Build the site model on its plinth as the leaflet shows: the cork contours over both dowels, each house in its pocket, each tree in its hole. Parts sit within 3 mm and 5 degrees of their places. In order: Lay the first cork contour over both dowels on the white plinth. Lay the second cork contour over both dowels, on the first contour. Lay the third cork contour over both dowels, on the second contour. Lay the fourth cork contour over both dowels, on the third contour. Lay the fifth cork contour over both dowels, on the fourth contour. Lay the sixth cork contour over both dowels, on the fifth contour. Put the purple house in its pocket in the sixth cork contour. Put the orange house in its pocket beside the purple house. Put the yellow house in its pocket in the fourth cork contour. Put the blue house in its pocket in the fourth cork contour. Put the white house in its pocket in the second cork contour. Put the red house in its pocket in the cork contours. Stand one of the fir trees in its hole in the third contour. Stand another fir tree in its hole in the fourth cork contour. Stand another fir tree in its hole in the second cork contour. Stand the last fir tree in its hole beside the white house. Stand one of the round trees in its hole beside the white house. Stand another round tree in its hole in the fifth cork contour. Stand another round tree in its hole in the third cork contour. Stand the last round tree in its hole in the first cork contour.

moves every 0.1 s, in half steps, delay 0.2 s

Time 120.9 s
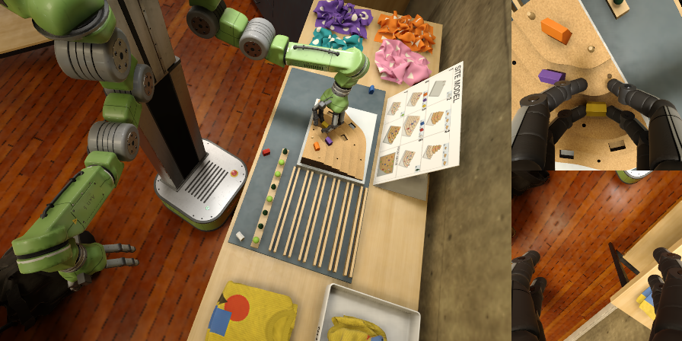C564 R408698279500600500591500541126t518426647i518574647m482574647r482426647e415662351 L567728409480595477436505577022t519519646i518481647m482480646r482519646e506667449

L503502503499500508500
L503500503500500506500
Lm500505499
L499500502
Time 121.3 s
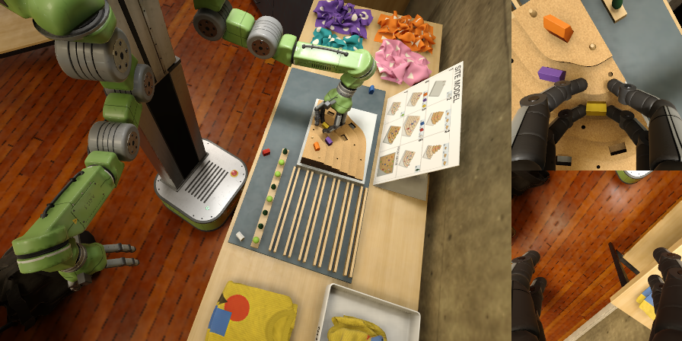C564 R408698279500600500591500541126t518426647i518574647m482574647r482426647e415662351 L568729410473594477436501577022t519519646i518481647m482480647r482519647e511665448

hold
Lr500496498
Lt500503500i500497500m500502498r500499498
Lt500508501i500491500m500495499r500505499
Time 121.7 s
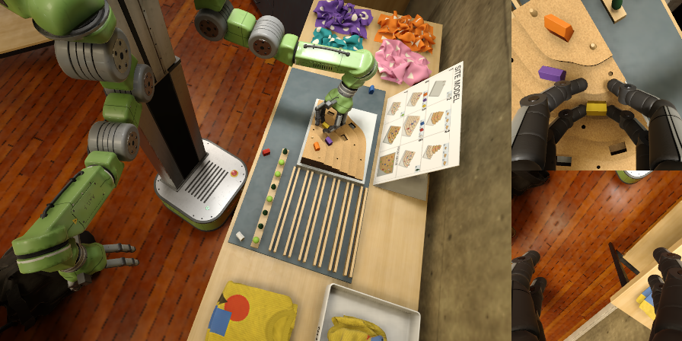C564 R408698279500600500591500541126t518426647i518574647m482574647r482426647e415662351 L568729410473593477436500577022t519519646i518481647m482481647r482519647e512665448

Lt500511501i500489500m500490499r500510499
Lt500508500m500489499r500511499
Lm500492500r500507500
Lr500503501
